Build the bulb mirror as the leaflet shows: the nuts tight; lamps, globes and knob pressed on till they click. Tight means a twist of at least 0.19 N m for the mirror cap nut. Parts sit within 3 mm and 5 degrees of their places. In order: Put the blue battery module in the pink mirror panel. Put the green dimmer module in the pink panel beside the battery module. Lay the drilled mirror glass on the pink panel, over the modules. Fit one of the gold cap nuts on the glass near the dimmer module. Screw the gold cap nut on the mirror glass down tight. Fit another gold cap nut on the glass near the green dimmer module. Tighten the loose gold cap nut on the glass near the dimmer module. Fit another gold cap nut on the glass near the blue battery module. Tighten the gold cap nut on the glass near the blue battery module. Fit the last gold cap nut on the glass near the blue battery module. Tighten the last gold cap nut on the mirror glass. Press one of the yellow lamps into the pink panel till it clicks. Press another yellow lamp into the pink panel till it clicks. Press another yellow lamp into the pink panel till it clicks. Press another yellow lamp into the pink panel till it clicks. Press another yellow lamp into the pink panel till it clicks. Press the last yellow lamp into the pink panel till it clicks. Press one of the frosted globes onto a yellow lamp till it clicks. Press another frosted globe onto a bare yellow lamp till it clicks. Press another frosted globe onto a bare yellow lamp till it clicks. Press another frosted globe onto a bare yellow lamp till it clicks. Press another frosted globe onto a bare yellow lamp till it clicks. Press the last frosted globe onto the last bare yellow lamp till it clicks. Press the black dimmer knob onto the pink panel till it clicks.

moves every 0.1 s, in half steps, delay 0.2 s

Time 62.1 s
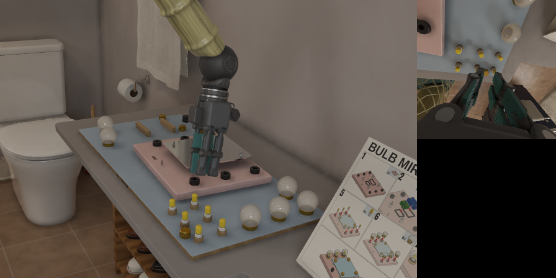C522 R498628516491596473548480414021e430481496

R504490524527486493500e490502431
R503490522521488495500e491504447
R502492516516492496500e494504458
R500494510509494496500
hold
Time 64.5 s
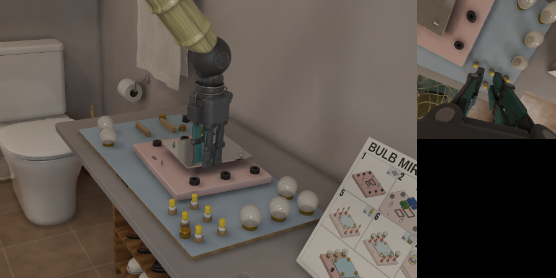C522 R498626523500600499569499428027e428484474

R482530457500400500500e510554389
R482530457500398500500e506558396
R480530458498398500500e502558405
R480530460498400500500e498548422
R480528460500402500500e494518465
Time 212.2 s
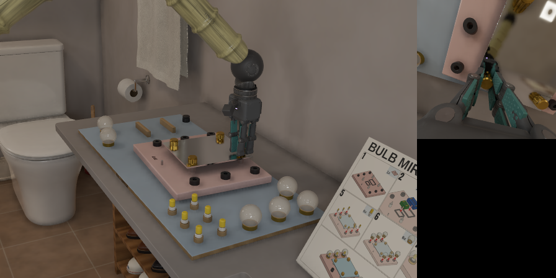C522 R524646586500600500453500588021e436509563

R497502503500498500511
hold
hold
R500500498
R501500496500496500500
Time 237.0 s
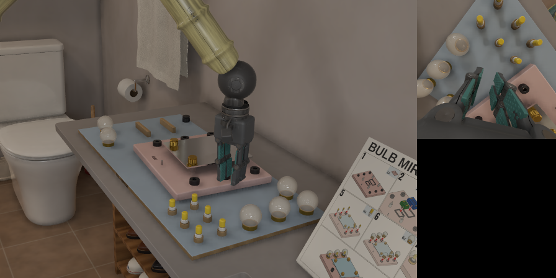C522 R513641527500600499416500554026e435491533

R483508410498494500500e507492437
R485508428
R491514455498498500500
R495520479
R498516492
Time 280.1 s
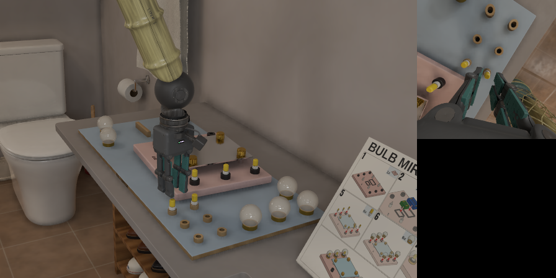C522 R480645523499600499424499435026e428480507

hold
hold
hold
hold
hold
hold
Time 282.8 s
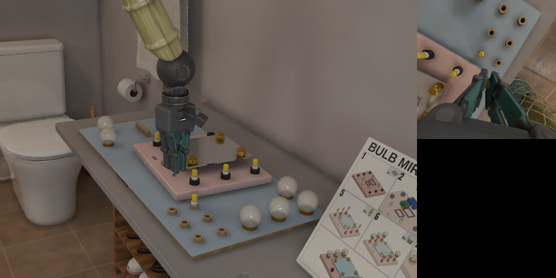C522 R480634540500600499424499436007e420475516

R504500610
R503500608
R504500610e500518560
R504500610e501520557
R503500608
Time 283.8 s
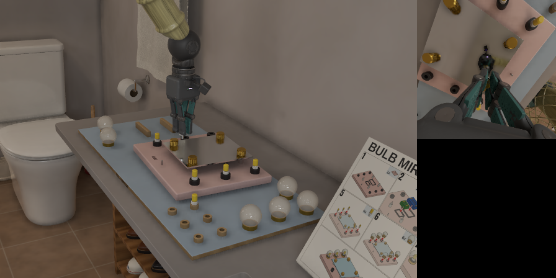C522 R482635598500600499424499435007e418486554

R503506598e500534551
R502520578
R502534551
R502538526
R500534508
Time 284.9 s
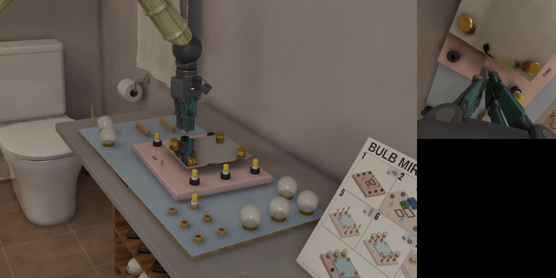C522 R483644622500600499424499435007e420498570

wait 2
R500504498
R500510498
R500516500
R500520500
R498522500
R498522500
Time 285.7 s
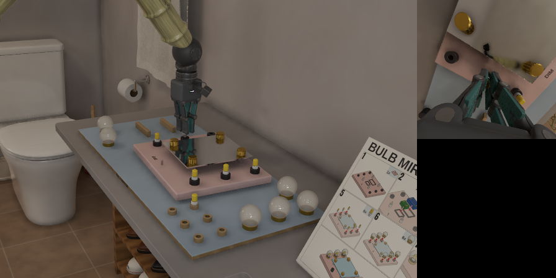C522 R484646622500600499424499435007e420499570

R499522502
R498526500
R500528500
R500526500
R500512500
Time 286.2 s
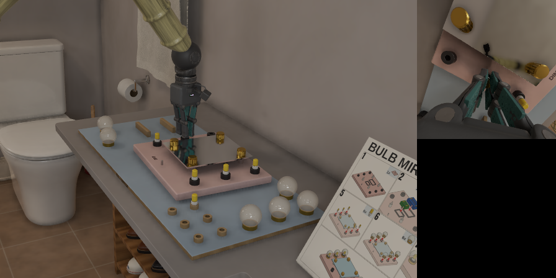C522 R483648622501600499424500435007e421501572

R500498500
R498494500
hold
hold
R500494500500500500513
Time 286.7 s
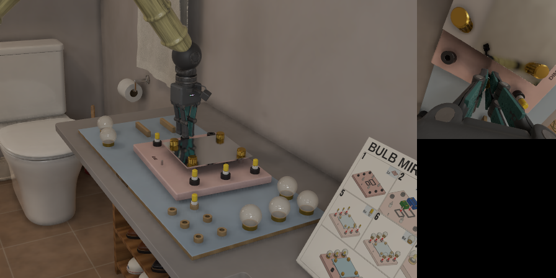C522 R483648622500600499424500435007e421501572

hold
R498496500
R500500500
R500488500
R500466498
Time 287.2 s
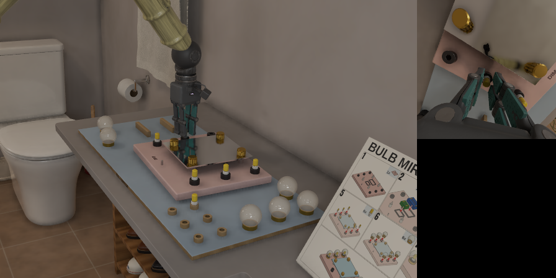C522 R483648622500600499424500435021e421500571

R499444488500500500505e489468472
R502434473
R505442452
R507462426
R508482405
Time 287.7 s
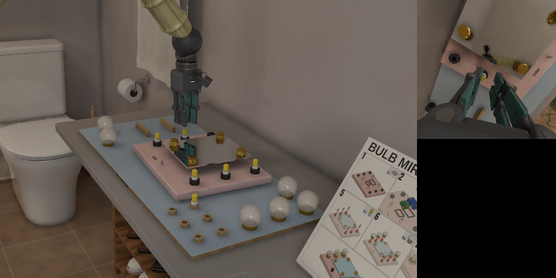C522 R484635616501600499424500435026e417491563

R510500397
R513508392
R512510394
R511510392e523486433
R509510393
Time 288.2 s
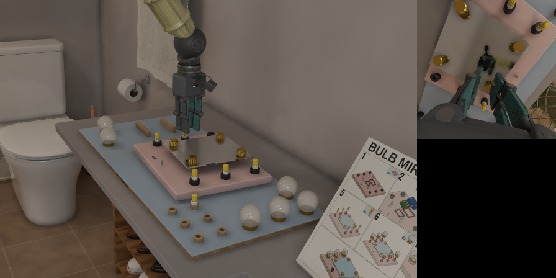C522 R487634589500600500424500435026e421484547

R511510390
R511510390
R510510395
R512510394
R511510392
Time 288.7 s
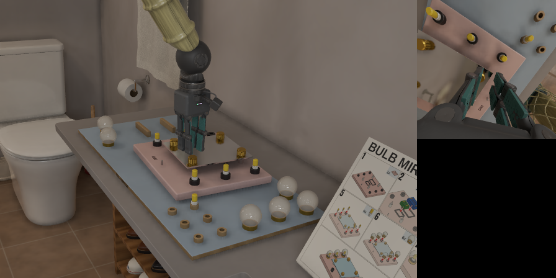C522 R490637560500600500424500435026e426482529

R510510395e516498428
R509514407e516504437
R507520424e516508457
R504528450
R502530475
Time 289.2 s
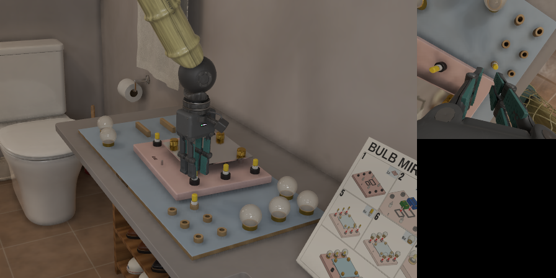C522 R492641534500600500424500435026e430482511

R500526492
hold
hold
hold
hold
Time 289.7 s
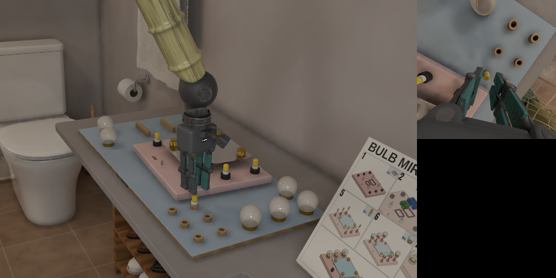C522 R493646531500600499424499435026e433485511

R500500502
hold
hold
hold
R500520500
R500538502
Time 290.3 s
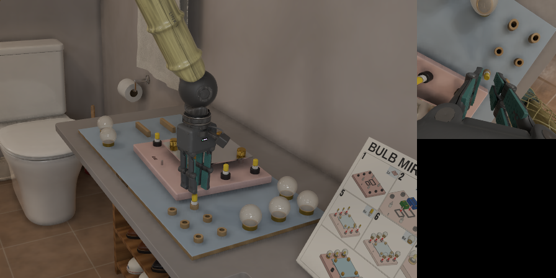C522 R493646531500600499424499435026e433485511

R500544502
R500534500
R498518499
hold
R498500500
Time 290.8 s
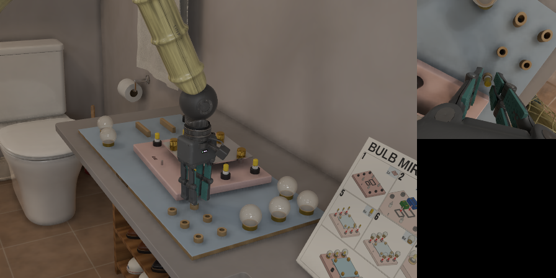C522 R493654531500600499424499435026e439490514

R500500500500500500474
hold
hold
hold
R498498500
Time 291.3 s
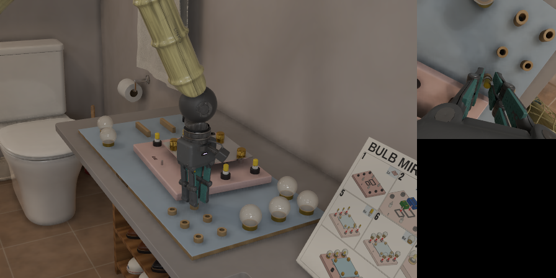C522 R493654531500600499424499435008e439490513

R500476502
R499450502
R499426513
R501418531e451458493
R506430560e462472515
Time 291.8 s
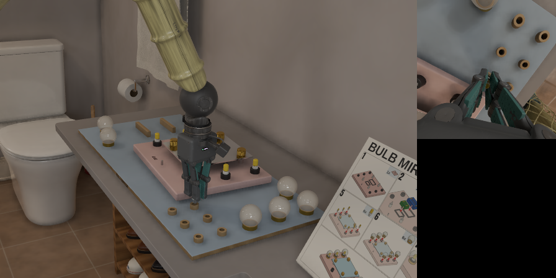C522 R493648531500600499424499436008e433485512

R509454582e477488542
R512478600
R511494608
R512498610
R512500610
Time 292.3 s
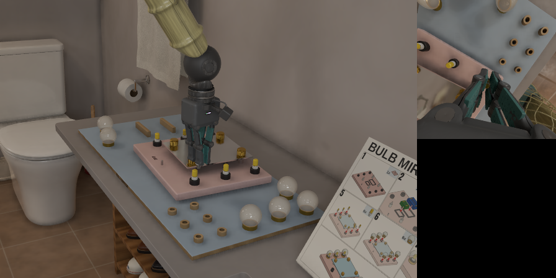C522 R495635551500600499424499435008e427482524

R510500611
R510500613
R510500613e504528559
R510500611
R511500608
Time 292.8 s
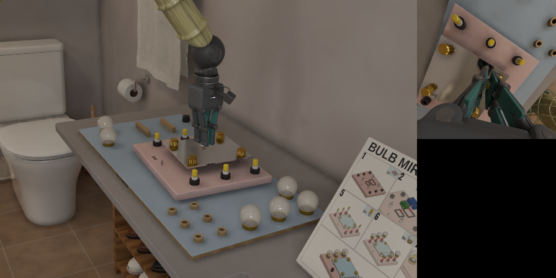C522 R498635581500600498424499436008e428489543

R512498610
R510500611
R510500611
R511500606
R510504601
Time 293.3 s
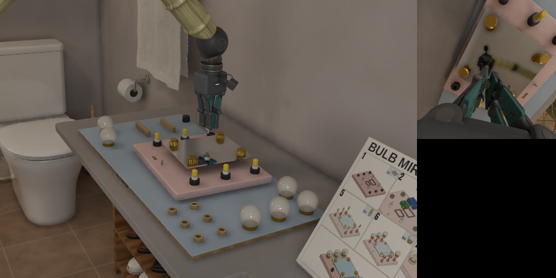C522 R501635611500600498424499435008e427498561

R506520579
R505534554
R505540528
R502534510
R500520502
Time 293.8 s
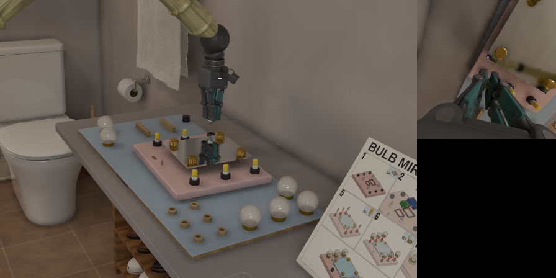C522 R503639631500600498424499435008e428508572

Re509502494
hold
hold
hold
R500500498
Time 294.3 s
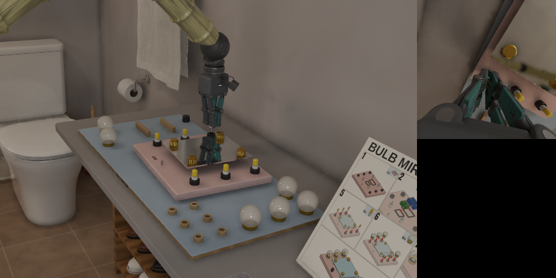C522 R504644632500600499424500435008e430511573

hold
hold
hold
hold
R500504500
R500508498
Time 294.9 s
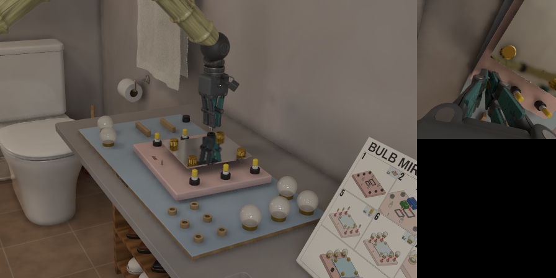C522 R504644632500600499424499435008e430511573

R498516500
R499520502
R499522502
R498524500
R498522500
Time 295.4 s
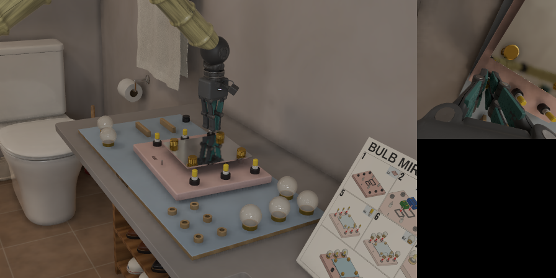C522 R504648632500600499424499435007e431514574

R498526500
hold
R500524500
R500510502
R500496502
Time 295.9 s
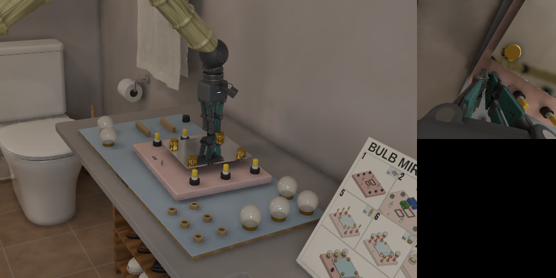C522 R504649632501600500424501435007e431514574

R499492502
hold
hold
R499492502500500502513
hold
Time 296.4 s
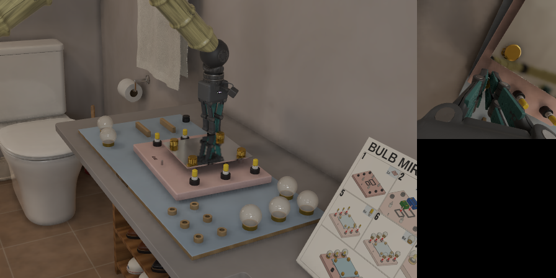C522 R504649632500600499424500435007e431514574

hold
hold
R500490498500500500540
R500468498500500500540
R492446500500496500533
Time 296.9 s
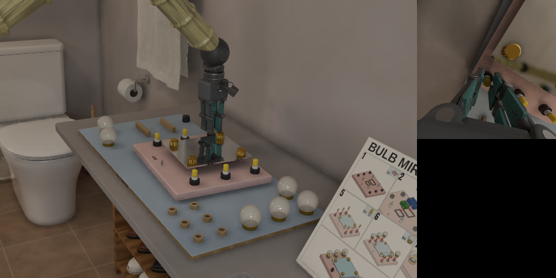C522 R504647632500600499424499435032e431513574

R477432506500492500500
R453436509500484500500
R430454515500476500500
R410476517498468500500
R400494520498466500500e460464497
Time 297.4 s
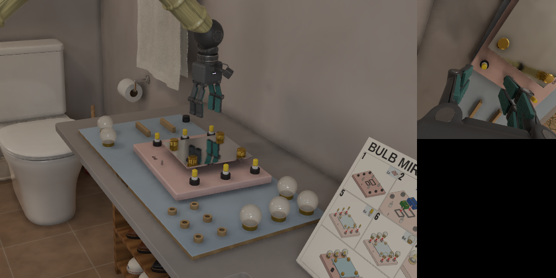C522 R494633634500600500432500427065e423501570

R396504523500464500500
R398504520500464500500
R398504520500464500500
R394504523499464502500
R394506523499464502500
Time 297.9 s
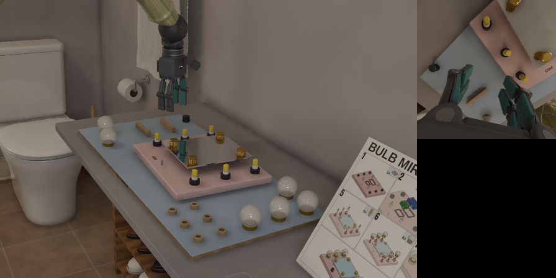C522 R470632639501600499456500410065e414494570

R398506520500464502500
R396506521500464502500e472484503
R398502520500464500500e472486503
R398504520500464500500e469488507
R398506520500464502500
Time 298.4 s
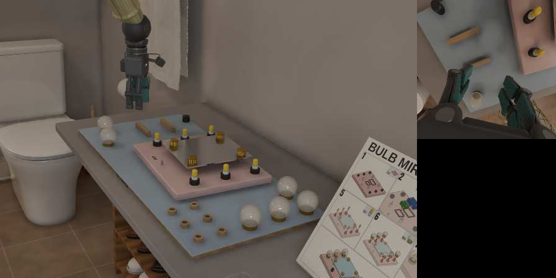C522 R440634645501600499492499400065e402488572

R412512519500470502500
R433524514500476502500
R457532508500484502500
R479534505
R494526499
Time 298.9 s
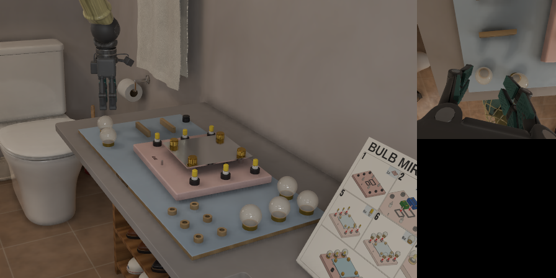C522 R419639649500600500517499402065e395488577

R500512500500500500500
hold
hold
hold
hold
hold
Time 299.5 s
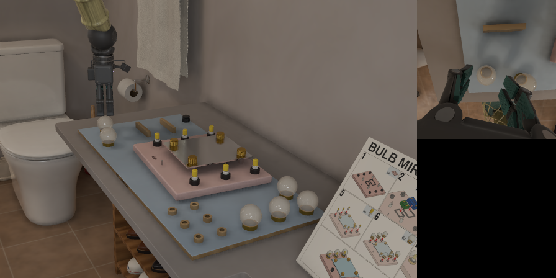C522 R418642650500600499518499402065e396489579

hold
R498514500
R500530498
R500544498
R498546500
R496538501
R498526500
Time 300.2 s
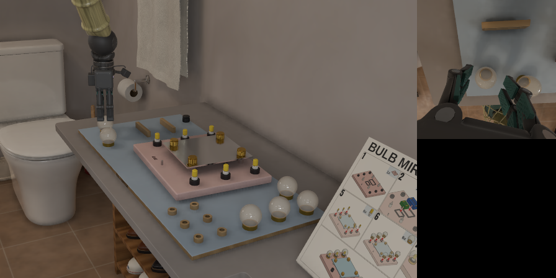C522 R418649649500600499518499402065e397494583

R500514500
R500506500
hold
R498500500500500500475
hold
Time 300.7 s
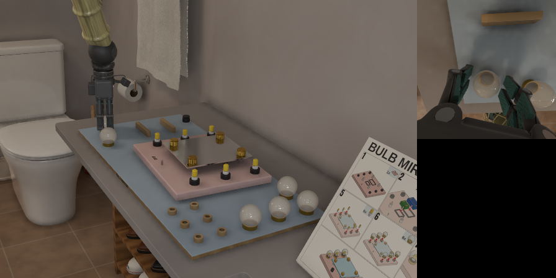C522 R418654649500600499518499402065e397496585

hold
hold
R500496500
R501480498
R507462494500504500500
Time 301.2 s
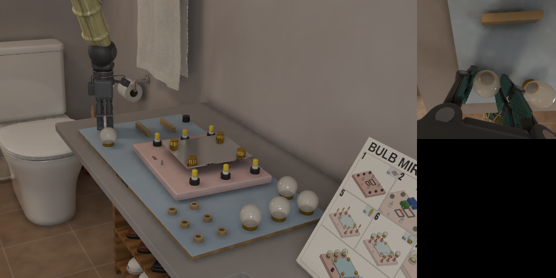C522 R418654649500600499518499402048e397496585

R523454482500510500500e506472466
R540454468500518500500e513470458
R558464451500526500500e518472455
R571470444500530500500
R576474439498532500500
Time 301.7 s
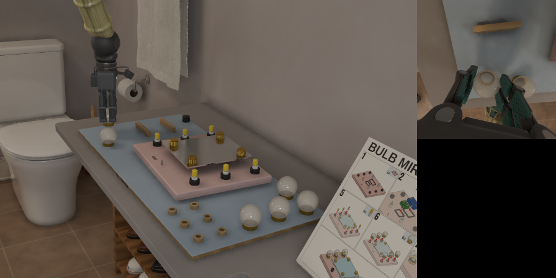C522 R424644644500600500508500400048e399489576

R576476439498534500500
R576474439500534498500
R576474439500534498500
R575474437498532500500
R576476439498532500500e524488461
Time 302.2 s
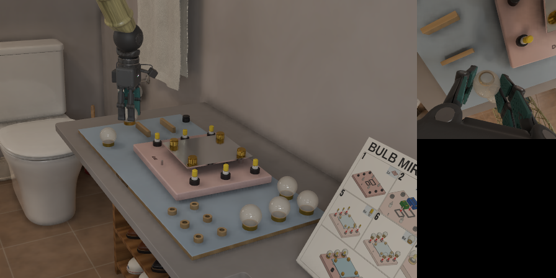C522 R442638630500600500481500402048e404485567

R568484447500530498500e521494468
R555496456500524498500e516500482
R536518471500516498500
R521536483500510500500
R508542492
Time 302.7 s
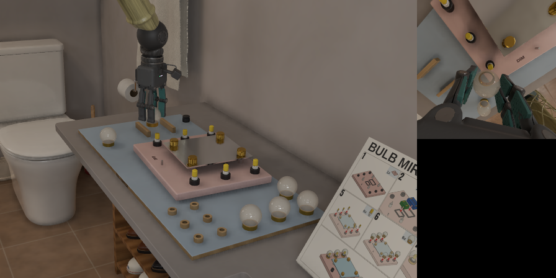C522 R462634614500600500453500412048e411483558

R501534498
R498520500
hold
R499500502
hold
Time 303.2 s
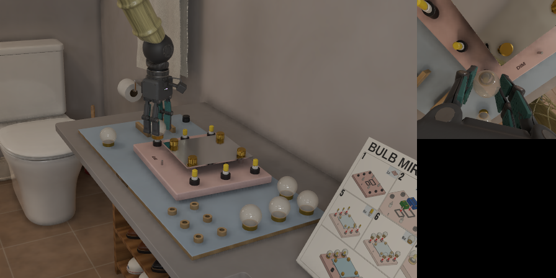C522 R463642612500600499450499413048e414487561

hold
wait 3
R500506500
R500514500500500498500
R500518500
R498516500
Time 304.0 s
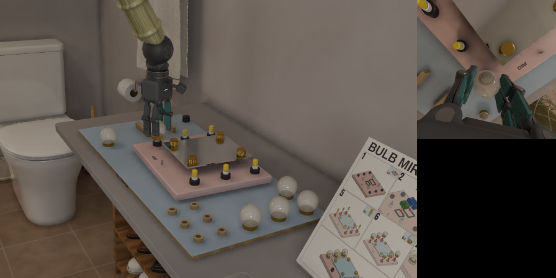C522 R463643612500600500450500413048e414488561

R498510500
hold
hold
hold
R500510500
R500520500
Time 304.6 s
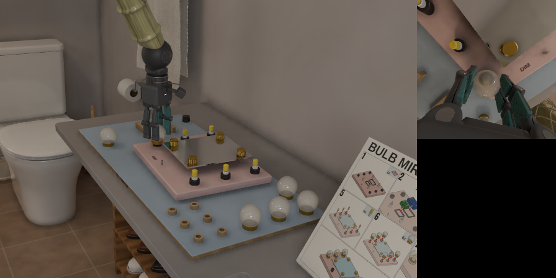C522 R463646612500600499450500413048e415489563

R498526500
R498524500
R498526500500500500490
hold
hold
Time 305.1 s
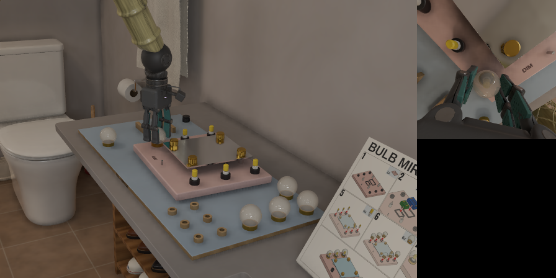C522 R463649612501600500449500414048e416491565

hold
hold
R500510500
R500498500
R500496500
hold
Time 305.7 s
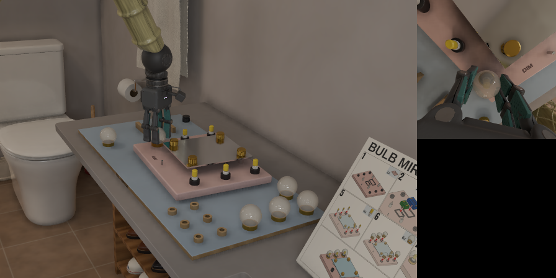C522 R463649612501600499450500413047e415491565

R500494500
hold
R500496500500500500514
hold
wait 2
R498498499500500500504
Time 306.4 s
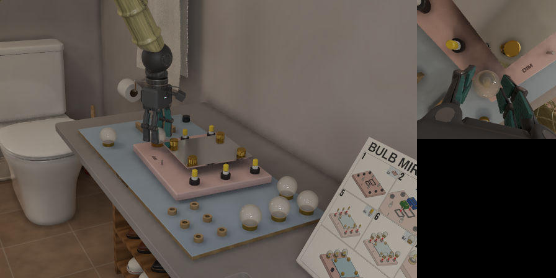C522 R463648612501600499450500413061e415491565

R498480500500498500500
R493462504500496500500e489480480
R481456507500490500500
R467460510500484500500
R452476514498476500500
